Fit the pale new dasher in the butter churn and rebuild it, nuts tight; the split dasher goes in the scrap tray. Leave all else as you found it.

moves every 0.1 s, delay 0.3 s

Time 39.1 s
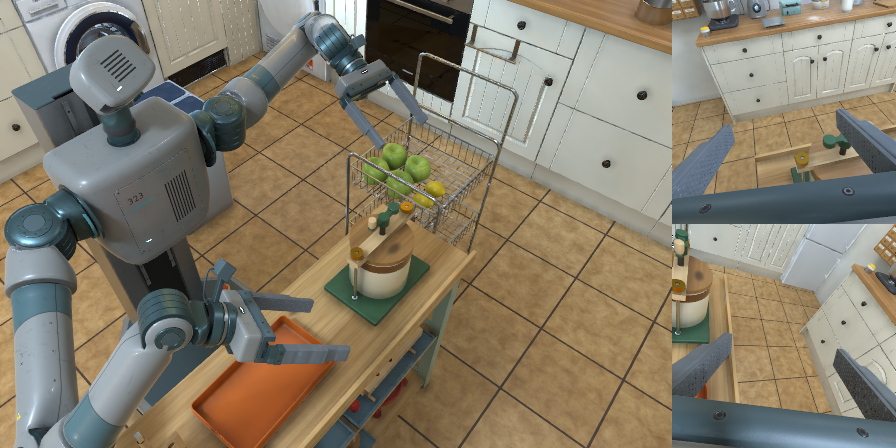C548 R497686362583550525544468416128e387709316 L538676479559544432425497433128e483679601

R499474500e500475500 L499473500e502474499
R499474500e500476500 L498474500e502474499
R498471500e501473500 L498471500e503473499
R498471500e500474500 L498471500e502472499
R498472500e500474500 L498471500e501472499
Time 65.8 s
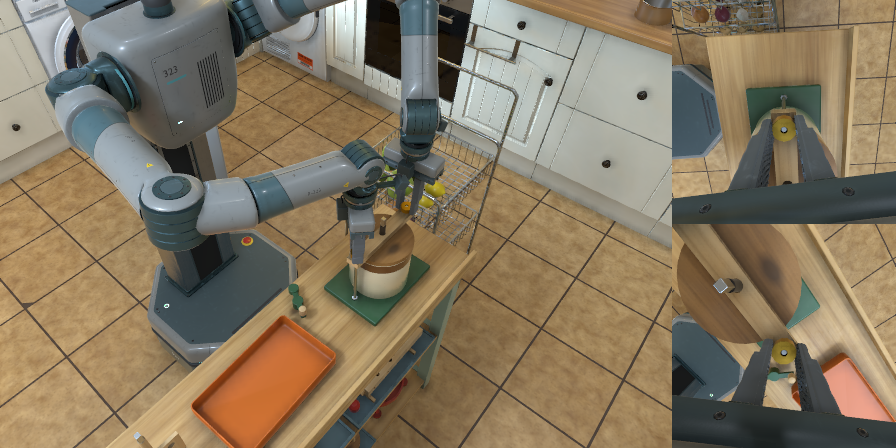C548 R512723428500600500508500400029e436646391 L543723464500600500581500441030e534603531

R499499501500503500500 L498499501500503500500
R499499501500521500500 L498499500500521500500e517524512
R499499501500544499500 L497499500500543500500e531548526
R499499501500562499500 L499499500500561500500e539568534
R500499501500570500500 L501499501500569499500e531561528
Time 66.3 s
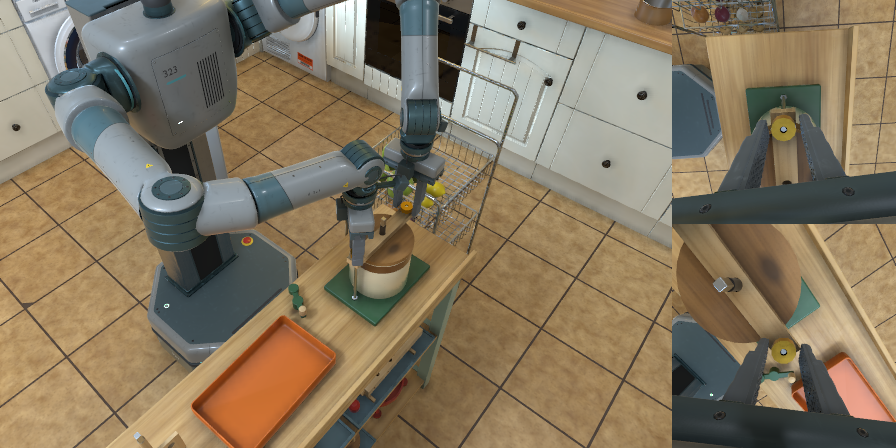C548 R512723428500600500506500400039e436646391 L543723464500600500580500440039e535604532

R500499500500573500500 L502499501500571499500
R499499500500574500500 L501499500500571499500
R498499500500574500500e502497502 L499499500500571500500
R498499500500574500500 L498499500500572500500
R499499500500574500500 L499499501500572500500e503512502
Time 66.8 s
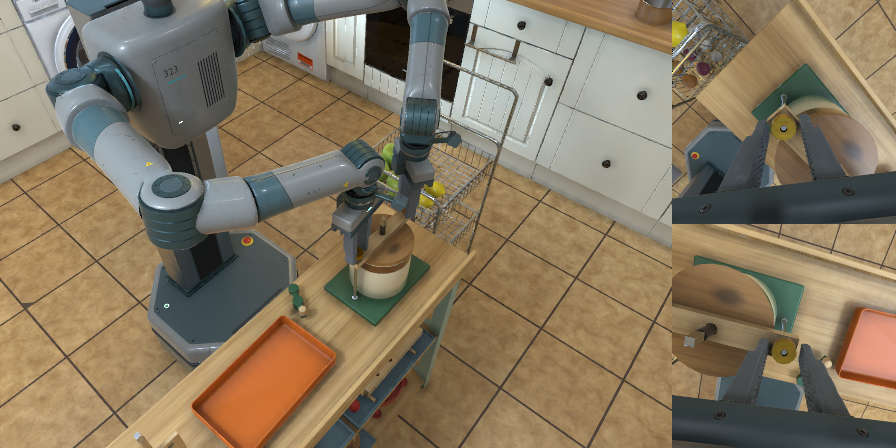C548 R512723429500600500427500431039e436646391 L543723464500600500507500400039e546624543

R499499500500574500500 L499499500500572500500
R499499500500574500500e502496502 L499499500500572500500
R498499500500574500500 L498499500500572500500
R498499500500574500500 L498499500500572500500
R499499501500575500500e503496503 L499499500500572500500
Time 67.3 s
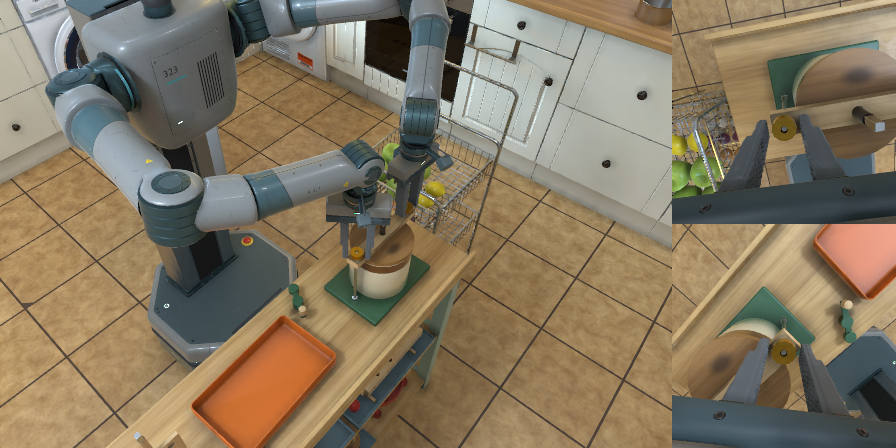C548 R512723429500600500408500539039e436644391 L543723464500600500413500451039e548629545

R499499501500575500500 L499499501500572500500e502510500
R499499500500574500500 L499499500500572500500
R498499500500574500500 L499499501500572500500
R498499500500574500500e502496502 L498499500500572500500e501508498
R499499501500574500500 L498499500501572500500
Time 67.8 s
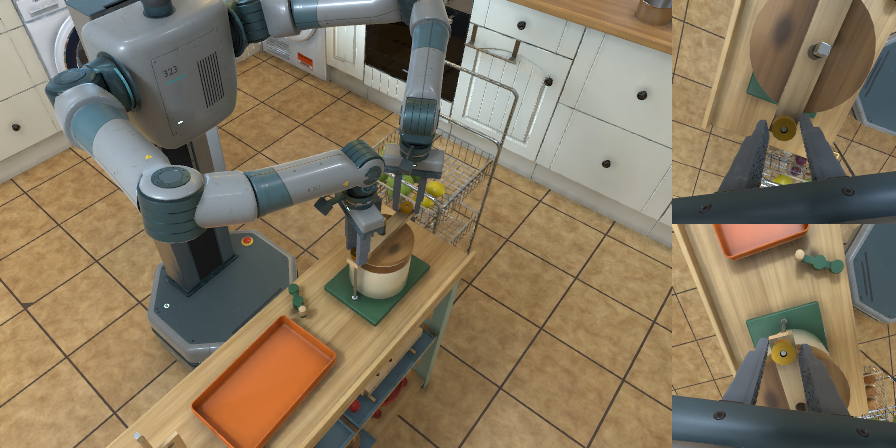C548 R512723429500600500478500598039e436641392 L543723464500600500408500539039e549633546

R499499501500574500500e502494503 L498499500501572500500
R499499501500574500500 L499499500500572500500
R499499500500574500500e502493503 L499499500500572500500
R499499500500574499500 L499499501500572500500
R499499500500574499500 L499499500500572500500e500505497
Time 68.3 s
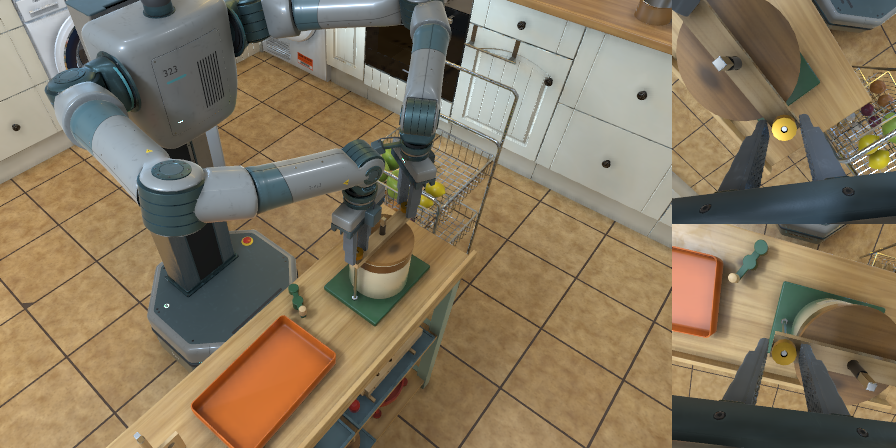C548 R512723429500600500573500568039e436639392 L543723464500600500485500599039e550636546

R498499500500574499500e502493503 L499499501500572500500
R498499500500560500500 L499499500500558500500
R499498500500540500461 L499499500500539499461
R499499501500521500500 L499499501500520499500
hold
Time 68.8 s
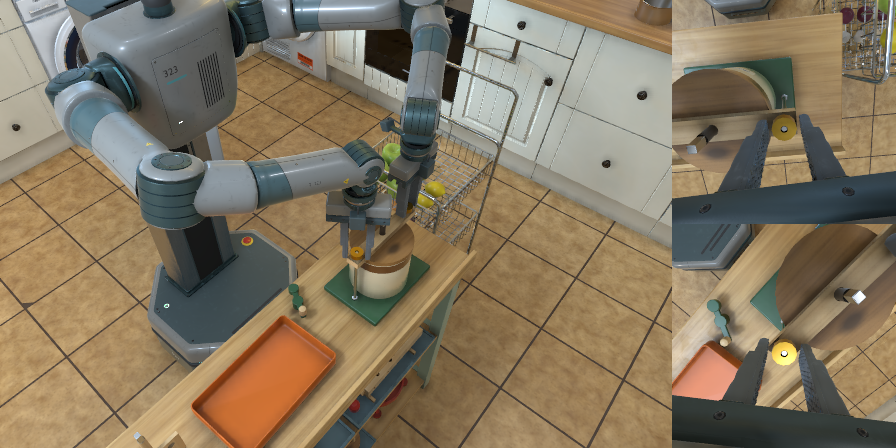C548 R512723428500600500596500471039e437635393 L543723464500600500576500565039e550637547

hold
R498499500500499500500
R498499500500483500500 L499499500500483500500
R498499500500460500500 L499499500500460500500
R498499500500439500500e500510498 L499499500500439500500
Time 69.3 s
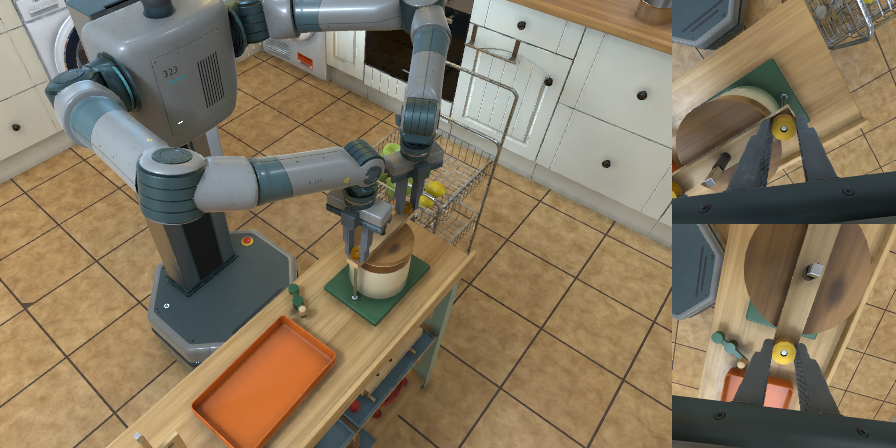C548 R512723428500600500584500446027e437634394 L543723464500600500590500543029e550638547

R498499501500429500500 L499499500500429500500
R498499501500425500500e501509499 L498499500500426500500e498494495
R498499501500425500500 L498499500500425500500
R498499501500424500500 L498499500500425500500
R498499501500424500500e501510499 L498499500500424500500
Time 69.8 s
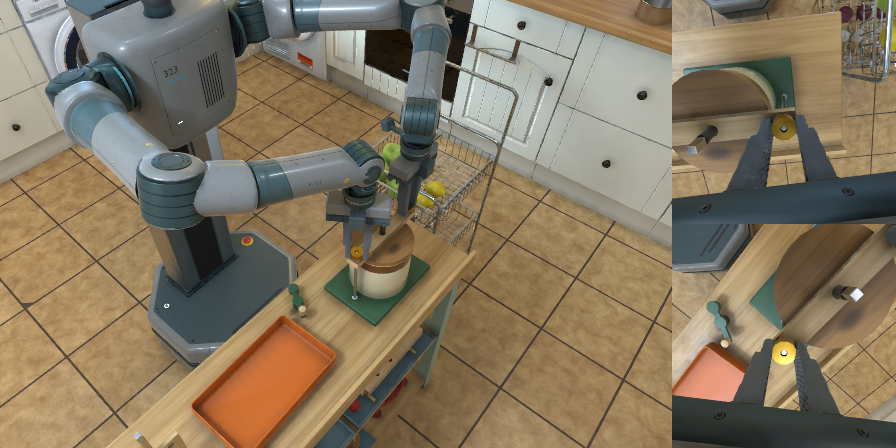C548 R512723428500600500598500519027e436637393 L543723464500600500536500593029e550637547

R498499501500424500500 L498499500500424500500
R498499501500424500500e502507500 L498499500500424500500e498494496
R498499501500424500500 L498499500500425500500
R498499500500424500500 L498499500500425500500e497491494
R498499500500424500500 L499499499500425500500
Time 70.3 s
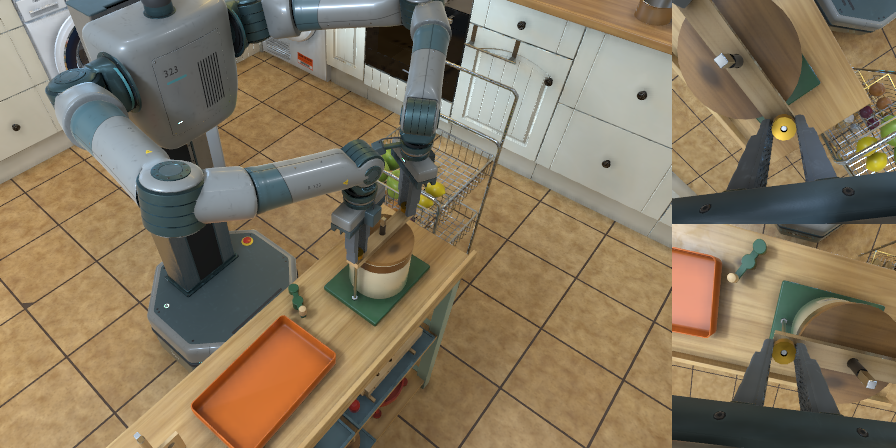C548 R512723428500600500540500592027e436640392 L543723464500600500444500583029e549634546

R498499500500424500500e502505501 L499499499500424500500
R498499500500424500500 L499499499500424500500
R498499500500424500500 L499499499500424500500
R498499500499424500500 L499499499500424500500e497491494
R498499500499424500500 L499499499500424500500
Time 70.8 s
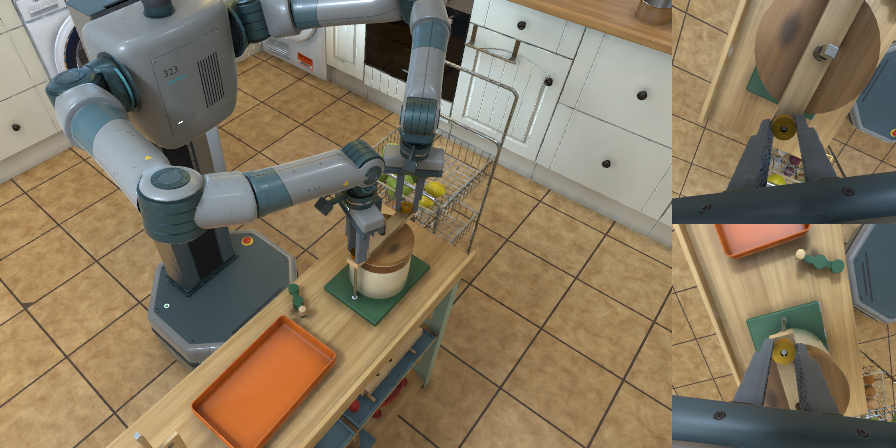C548 R512723429500600500431500572027e436643391 L543723464500600500402500480029e548630545

R498499500500425500500e502504501 L499499499500424499500
R498499500500425500500 L499499500500425499500
R498499500500424500500 L499498500500425499500
R498499500500424500500e501505501 L499498500500425499500e495489493
R498499500500424500500 L499498500500424499500
